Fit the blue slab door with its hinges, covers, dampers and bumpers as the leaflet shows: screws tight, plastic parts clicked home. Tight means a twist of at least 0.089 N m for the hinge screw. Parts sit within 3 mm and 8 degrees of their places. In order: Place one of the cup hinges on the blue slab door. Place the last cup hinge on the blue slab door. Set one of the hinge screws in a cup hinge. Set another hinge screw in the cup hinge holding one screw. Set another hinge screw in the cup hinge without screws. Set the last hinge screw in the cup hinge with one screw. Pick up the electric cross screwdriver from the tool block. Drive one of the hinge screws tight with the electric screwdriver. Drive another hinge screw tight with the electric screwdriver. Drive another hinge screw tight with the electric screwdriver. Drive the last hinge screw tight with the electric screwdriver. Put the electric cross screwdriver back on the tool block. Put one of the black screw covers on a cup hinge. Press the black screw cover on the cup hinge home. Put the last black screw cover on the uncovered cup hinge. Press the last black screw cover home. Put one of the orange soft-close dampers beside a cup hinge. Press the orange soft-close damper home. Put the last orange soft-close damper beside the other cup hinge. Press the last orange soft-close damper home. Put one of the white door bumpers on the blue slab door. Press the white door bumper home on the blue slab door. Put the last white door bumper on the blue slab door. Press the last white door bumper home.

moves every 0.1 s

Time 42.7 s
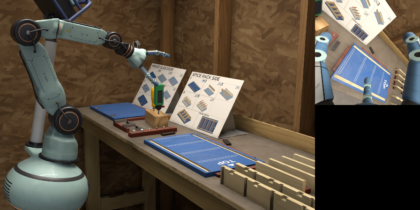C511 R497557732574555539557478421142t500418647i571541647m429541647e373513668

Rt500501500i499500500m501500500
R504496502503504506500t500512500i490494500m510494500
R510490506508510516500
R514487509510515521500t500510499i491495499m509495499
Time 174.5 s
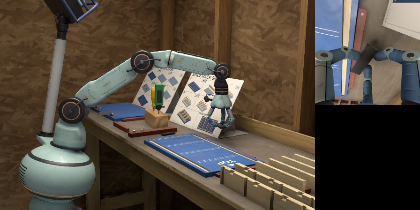C511 R568618723501600500597499524028t500477632i518511632m482511632e482546729

R471479502500482500500
R468482504500482501500
R466486506500481501500
R466489508500481501500
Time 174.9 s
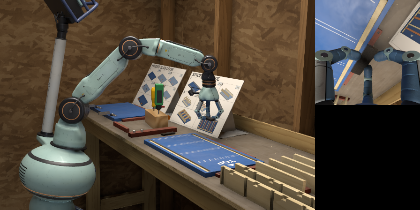C511 R553610725501600500586499550028t500477632i518512631m482512631e469531731

R465492511500481501500
R466495512500482501500
R467497513500482500500
R466498515500481500500
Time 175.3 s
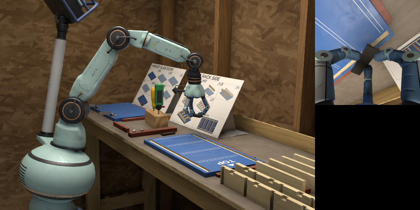C511 R538608731501600500569499573028t500477632i518512631m482512631e456521734

R467498516500481501500
R468499516500482501500
R469500517500482501500
R469501517500482501500
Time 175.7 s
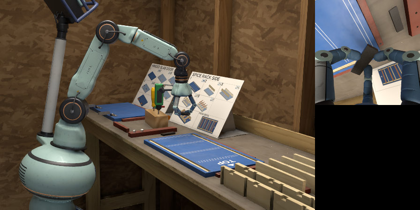C511 R524608738500600500545499589028t500477632i518512631m482512631e443515737

R468501519500482500500
R468501520500481500500
R469501520500481501500
R470502520500481501500
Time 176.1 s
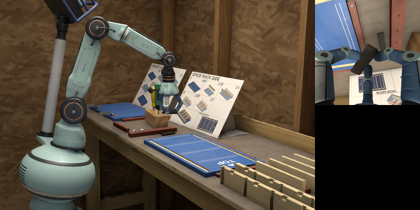C511 R510608747500600500518500598028t500477632i518512631m482512631e431510738

R471502520500482500500
R470502521500482500500
R471502522500482501500
R471502523500481501500
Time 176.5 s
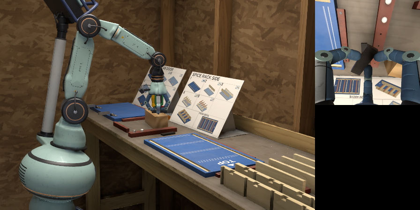C511 R497609756500600500490500599028t500477632i518512631m482512631e422508737

R471501523500481501500
R471501523501481500500
R472502524501481500500
R473502525500482501500
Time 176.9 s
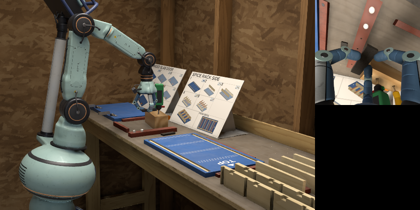C511 R484610766501600500462500592028t500477632i518512631m483512631e414507734

R473501525500482501500
R474500526501481501500
R474501526501481501500
R475500528500481500500
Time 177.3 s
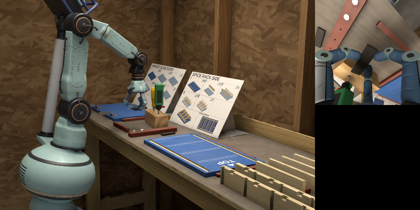C511 R472610778500600500437500578028t500477632i518512631m483512631e412506730

R476500529500481500500
R477500529501481501500
R478499529501482501500
R479498531500481501500
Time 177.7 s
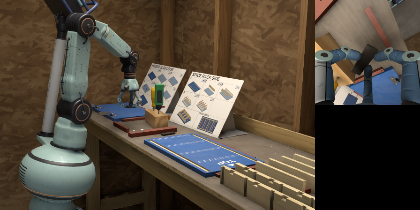C511 R462610791500600500417500556027t500477632i518512631m483512631e414506729

R480498532500481501500
R481499532501482500500
R482499532501482500500
R483500532501481501500
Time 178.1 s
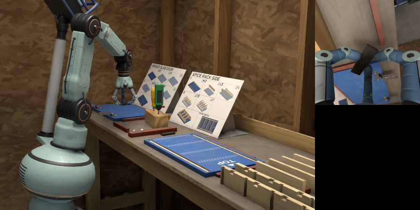C511 R454609805500600500405500530027t500477632i518512631m483512631e419507734

R484501533501481501500
R485502532500482500500
R485503532500482500500
R485505533501482501500
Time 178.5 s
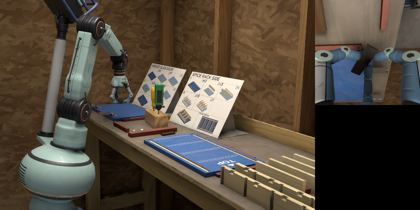C511 R447611820500600499400500502027t500477632i518512631m483512631e423509743

R486508533501482501500
R487511532501482500500
R490509525501485500500
R495504511
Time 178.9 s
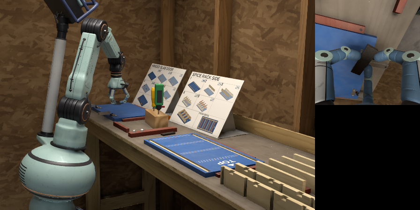C511 R442614832500600500402500479027t500477632i518512631m483512631e426512755

hold
hold
R501500500500500500500
R498505507500495500500
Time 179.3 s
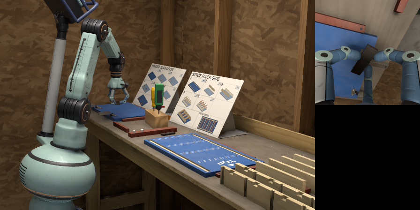C511 R441615832500600500402500478027t500477632i518512631m483512631e426512755

R492513518500488500500
R488521525500483500500
R488525526500481500500
R491520518500485500500i498496499m502497499
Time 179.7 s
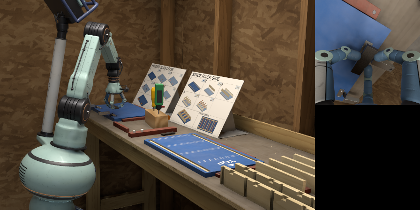C511 R437624842500600499411499454027t500477632i518512631m483512631e426516766

R496509508
R499502501
R500500499501500500500
Ri497497498
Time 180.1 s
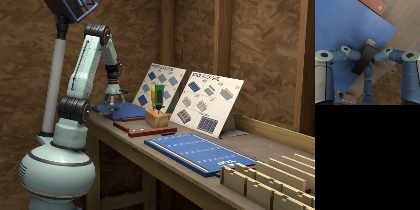C511 R436625843500600500413500451027t500477632i518511632m483511631e427518768

hold
R500505499500501500500
R500515498501502499500
R501519499501502499500
